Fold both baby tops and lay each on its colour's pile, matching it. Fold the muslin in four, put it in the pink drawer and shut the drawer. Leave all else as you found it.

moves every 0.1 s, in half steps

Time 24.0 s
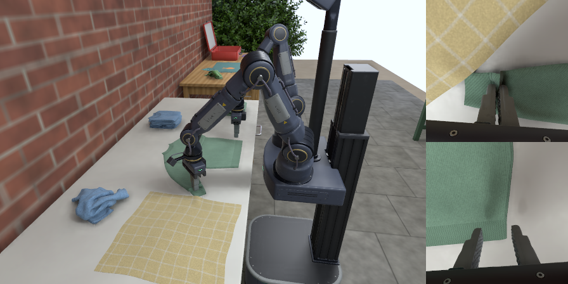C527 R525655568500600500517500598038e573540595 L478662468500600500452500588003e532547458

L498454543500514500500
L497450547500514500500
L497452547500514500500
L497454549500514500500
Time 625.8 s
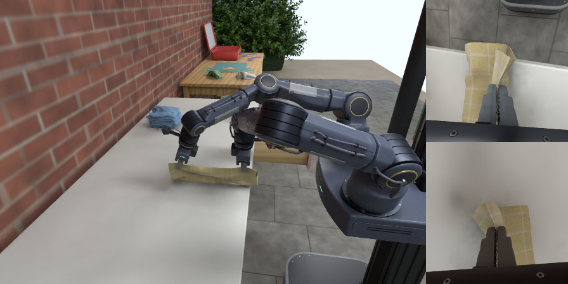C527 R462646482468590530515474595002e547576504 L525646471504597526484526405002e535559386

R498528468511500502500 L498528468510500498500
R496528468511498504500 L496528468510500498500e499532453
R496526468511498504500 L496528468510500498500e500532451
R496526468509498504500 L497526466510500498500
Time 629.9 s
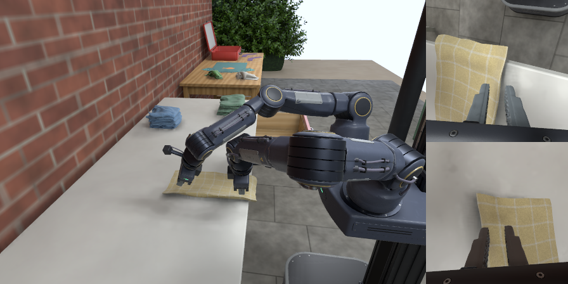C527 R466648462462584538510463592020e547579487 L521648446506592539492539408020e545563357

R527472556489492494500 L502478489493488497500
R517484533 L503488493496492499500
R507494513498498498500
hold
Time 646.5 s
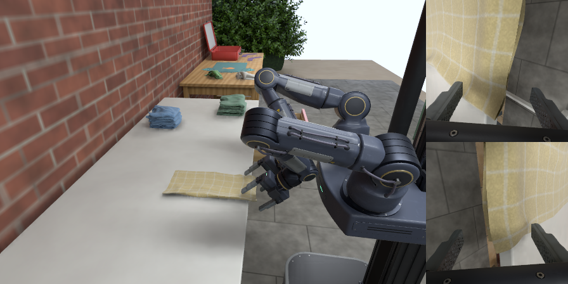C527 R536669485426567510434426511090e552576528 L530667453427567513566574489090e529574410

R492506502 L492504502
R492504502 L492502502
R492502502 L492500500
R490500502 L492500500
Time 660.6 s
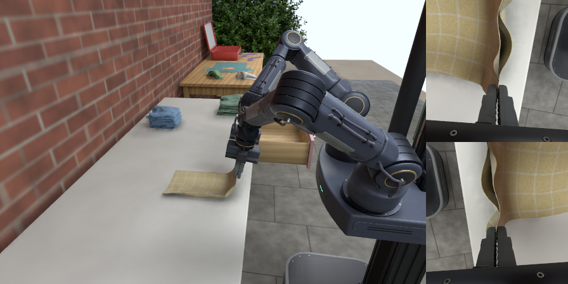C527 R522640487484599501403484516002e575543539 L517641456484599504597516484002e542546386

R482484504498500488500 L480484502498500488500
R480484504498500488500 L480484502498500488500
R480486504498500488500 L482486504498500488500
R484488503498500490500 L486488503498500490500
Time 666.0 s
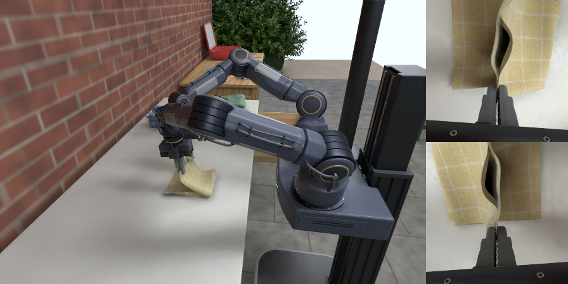C527 R472643496512599496402512516002e525559542 L467643465512599500598488483002e497562401

R484520503497500486500 L484518503497500486500
R484520503497500486500 L482520504498500488500
R484520503500500488500 L482518504498500490500
R484520503500500490500 L484520503498498490500
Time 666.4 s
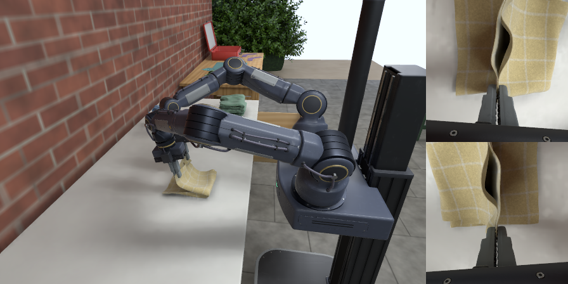C527 R468648497522597494404523516002e520567538 L463648466522597498596477484002e494569406

R484522501498500490500 L484520501498498488500
R484522503498500490500 L484522501498500488500
R484522503498500490500 L484522503498500490500
R486522503498500490500 L486522503498500492500
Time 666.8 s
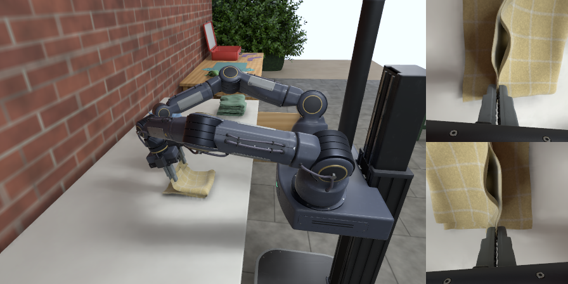C527 R464653498530595493406531515002e516575533 L459653466531595496594469485002e492577412

R486522503498500490500 L486522503498500490500
R488520500500500492500 L488520502498500490500
R490518500500500492500 L490518502498500492500
R494512501499500494500 L494512499499500496500
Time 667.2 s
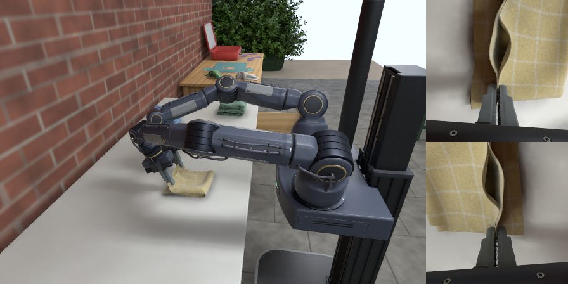C527 R461657498537593492408537515002e512583526 L456657467537593495591462485002e491584419

R496508501499500496500 L498508500499500496500
L500504500
hold
hold
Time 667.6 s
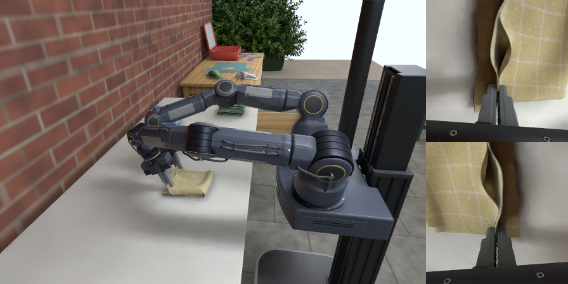C527 R460658498538592492409539515002e511586524 L455659467539592495591461485002e491587421

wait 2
R502500500
R502502500500500498500 L502500500
R502504502 L502502500502500498500
R502506502499500496500 L502504500501500496500
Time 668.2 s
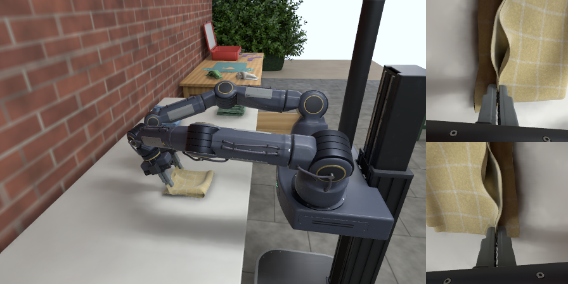C527 R460659499539592492410540515002e511587523 L455659467539592495591460485002e491587422

R502506500 L502502500
R504506499499500496500 L502502500500500498500
R504502499 L502500500
R504502499 L502500500500500498500
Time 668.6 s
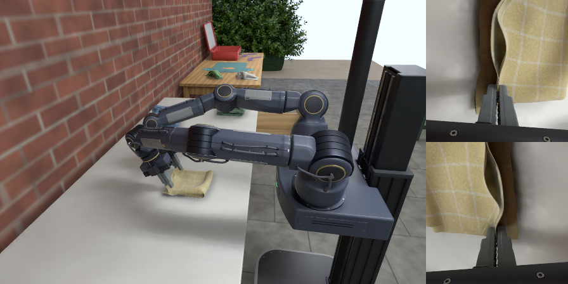C527 R460660499541591491411542515002e510589521 L455660467541591496590459485002e492589423

hold
L504500499
hold
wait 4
L504496499
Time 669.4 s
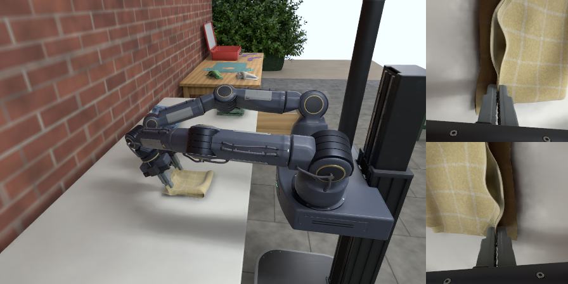C527 R460661499541591491411542515002e510589521 L455660467542591495590458485002e492589424

hold
hold
hold
R502498500500500500518 L504498499500500500518
hold
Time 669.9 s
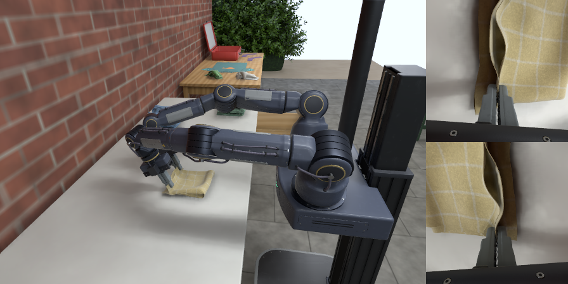C527 R460661499541591491411542515002e510590521 L455660467542591495589458485002e492589424

L502498500
hold
hold
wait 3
R502496500 L502498500
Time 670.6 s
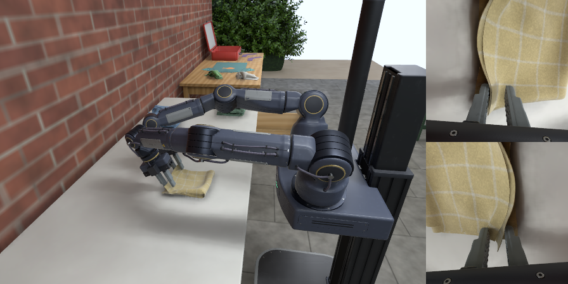C527 R460661499541591491411542515020e510590521 L455660467542591495589458485020e492589424

R498494500500500502500 L498496500500500502500
R494488501501500504500 L494492501501502504500
R490484502501500506500 L490486502499502506500
R488480502501500506500 L488484502499500506500
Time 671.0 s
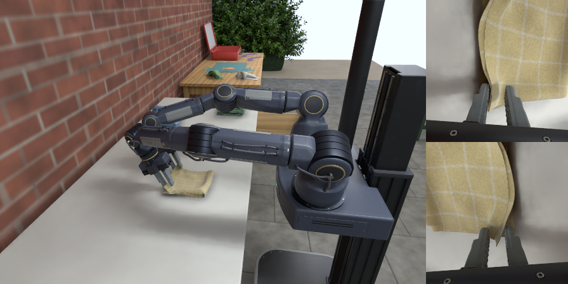C527 R458659499539592492410540515020e510589520 L453658468540592495590460484020e492589425

R488480502501500506500 L488484502502500508500
R490480502502498508500 L488482500502500508500
R490480502500498510500 L490480500502500510500
R490478502500500510500 L490480502502500510500
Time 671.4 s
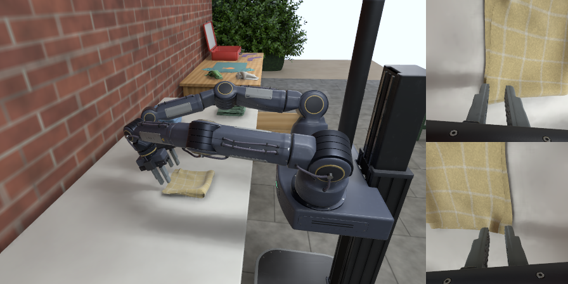C527 R455655499535593493408536515020e511585520 L450655468535593496592464484020e492585424

R492478502502502510500 L490480502502500510500
R492480502502500510500 L492480502502500510500
R494482501502500508500 L494480499502500508500
R496486501501500506500 L496484499501498506500
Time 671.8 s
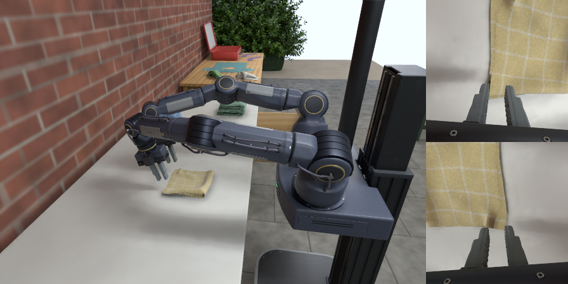C527 R452651500528596493405528515020e512581523 L447651469528596497595472484020e492581422

R498490500501500504500 L498490500501500504500
R500492500501500504500 L500492500501500504500
hold
hold
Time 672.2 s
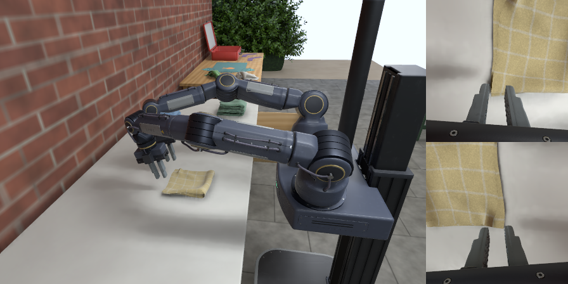C527 R452649500525597494405526515020e512579523 L447649469525597497595475484020e492579421

hold
R514498497500500502530 L514496497500500502530
R527494493501500504500 L527492494501500504500e497482466
R541490490502500508500e522464549 L541490492501500506500e500470449
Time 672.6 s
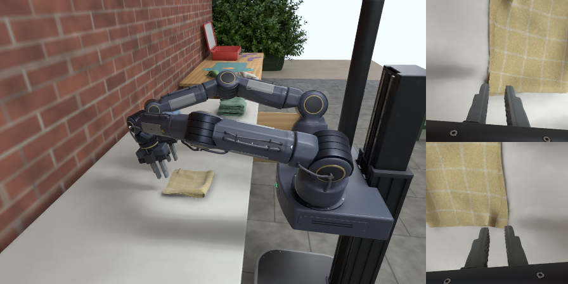C527 R454649499524597494404525516020e513576527 L449649468524597498596476484020e492577417

R548490486502500510500 L549492490502500508500e505462446
R555492487500500510500 L555492489502500510500e508458447
R554494485500500508500 L555494489502500510500e511462453
R554496485502502510500 L555494489502500510500e512464459
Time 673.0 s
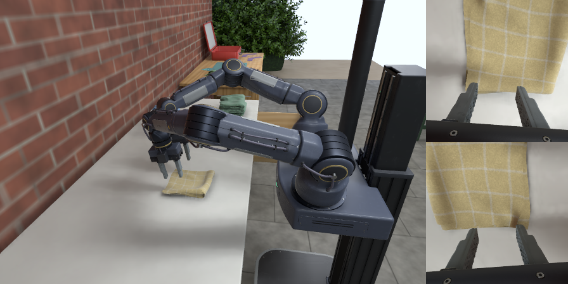C527 R465648496517598495403517516050e520566537 L460647466517599499597483484050e494568406

R554498485502500510500 L553498489502500508500
R556500487502500508500 L555500489502500508500
R556504485502500508500 L553504489502500508500
R556508485500500508500 L553508489502500508500
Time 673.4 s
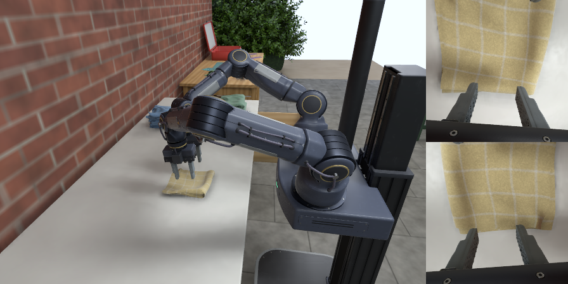C527 R476648493510599497402510516050e525558542 L471648464511599500598489484050e497560399

R553510487500500508500 L551510490502500508500
R553514487502500508500 L549514492502500508500
R552514485502500508500 L547516492502500508500
R546514487502500508500 L543516491502500508500e506490491
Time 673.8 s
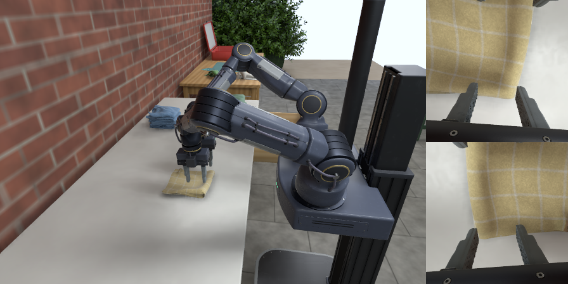C527 R487651490504600497401504516050e529553543 L481651462505600501599496484050e500555396

R539514490501500506500 L537514493501500506500
R529512492501500504500 L527510494501500504500
R521508494 L518508496501500504500
R512504498500500502500 L510504498
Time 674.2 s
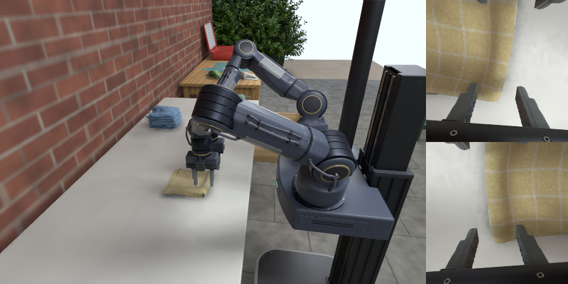C527 R494654489500600498401501517050e531550542 L487654461501600502599500484050e501554395

hold
hold
hold
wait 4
R502504498 L502504502
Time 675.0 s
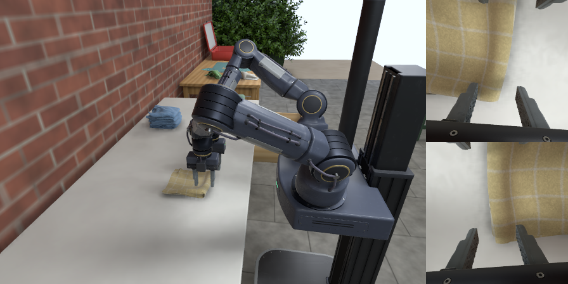C527 R494654489500600498401500517050e531550542 L488654461500600502599500484050e501554395

R502510498 L502512502
R504516497500500502500 L502518500
R504520497e490516502 L502520500500500502500
R504520497500498502500 L504518501
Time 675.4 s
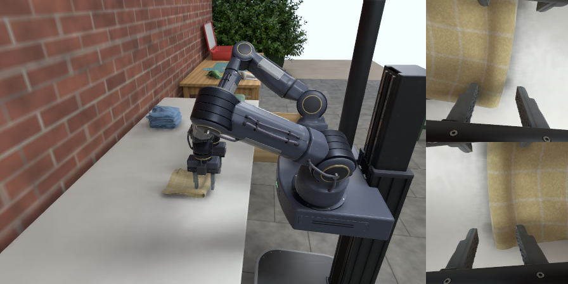C527 R494657488499600498401499517050e529552542 L488658461500600502599500484050e500555396

R502518500 L504516501500500502500
R502512500500500502500 L504514499
R502508500 L502510500500500502500
hold
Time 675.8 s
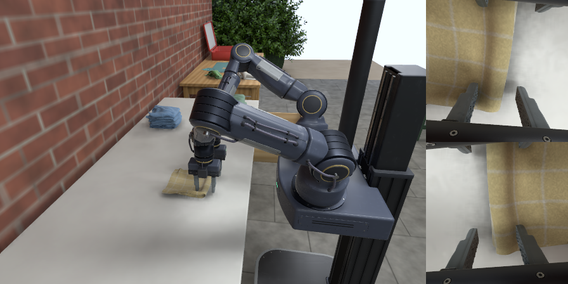C527 R494661488498600499401498516050e528553542 L488661462499600502599501484050e499557397

hold
hold
R502502500 L502502500
R502510500 L502508500
R502516500 L502514500
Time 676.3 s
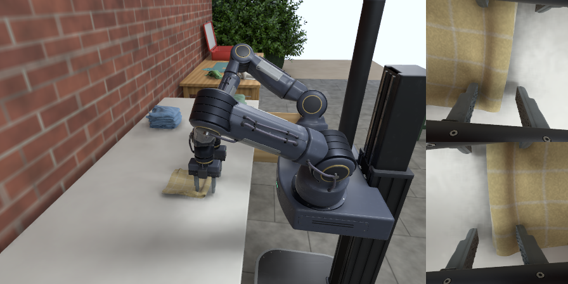C527 R494662488498600499401498516050e527554541 L488662462499600502599501484050e499557398

R502516500 L500516500
R502512502 L502514500
R500510502 L504510499
R502508502
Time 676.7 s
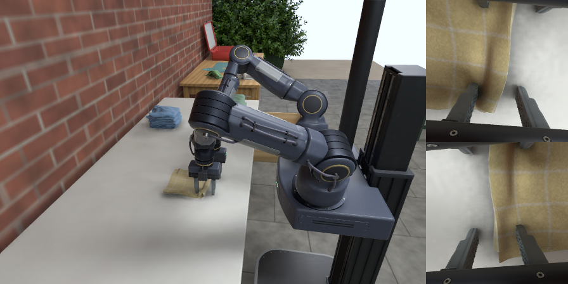C527 R494664488498600499401498516050e526555541 L488664462498600502599502484050e498558399

R502504502 L504506499
hold
L504504499
hold
hold
R502502502 L504502499
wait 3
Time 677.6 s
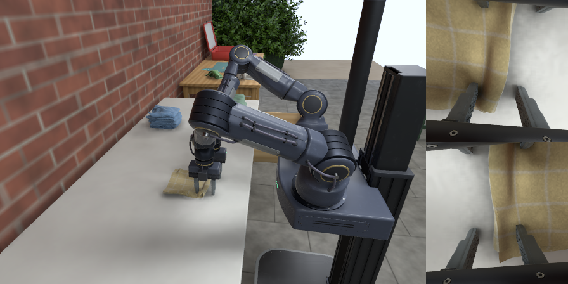C527 R494664488498600499401498516050e527555541 L488664462498600502599502484050e498558399

R502502502500500500497 L504504499500498500497
hold
L502502500500500498500
R502502500500500498497
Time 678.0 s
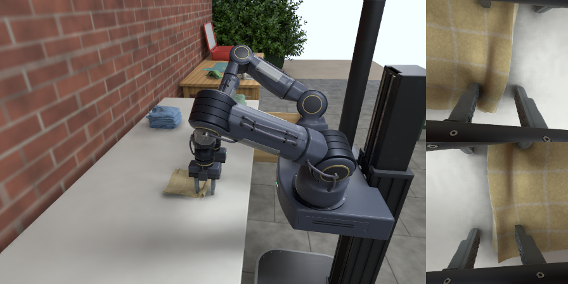C527 R494664488497600499401497516045e527555541 L488664462498600502599502484047e498558399

R502502500 L504502497500500498497
R502502500500502500497
L504502499500500498497
R504502501500500498497
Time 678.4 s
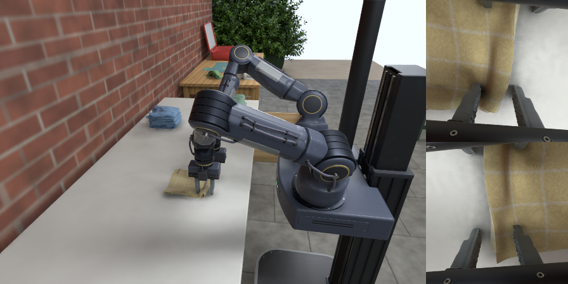C527 R494664488497600499401497516042e527555541 L488664462498600502599502484042e498558399

L504504499500500500497
R504504501500500498497
R504504499500500500500 L504502499500500498497
R504502499500500500497 L504502499
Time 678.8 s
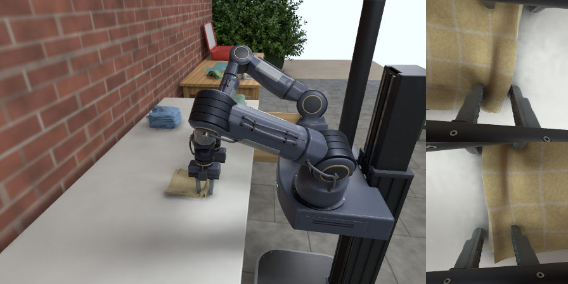C527 R494664488497600499401497516034e527555541 L488664462498600502599502484036e498558399

L504502499500500498497
R504502501500500498497
L506502499500500500497
R502504502500500498497
